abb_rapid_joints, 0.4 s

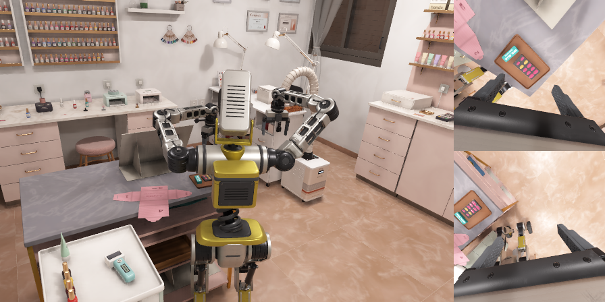R joints -18 135 35 104 -47 88 -145, 378 -272 317, 0 0 -100, 0 -100 0, 110. L joints 107 21 -96 85 -74 92 -66, 468 59 203, 0 0 -100, 77 -64 0, 97. Torso joints 363. Base. Camera -1159 191 898, 91 -13 -41, -11 -99 6
T_ROB_R: MoveAbsJ [-17.9,135.1,35.4,104.1,-46.6,88.4,-145.3], vmax, fine, tool0;
T_ROB_R: g_MoveTo 110.0;
T_ROB_L: MoveAbsJ [106.8,20.8,-95.6,85.2,-74.4,91.8,-65.7], vmax, fine, tool0;
T_ROB_L: g_MoveTo 97.0;
Set_torso [362.8];
Set_base [0.0,0.0,0.0];

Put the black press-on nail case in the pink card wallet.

T_ROB_L: MoveAbsJ [103.9,19.2,-101.5,87.8,-76.5,84.0,-33.1], vmax, fine, tool0;
T_ROB_L: g_MoveTo 89.0;
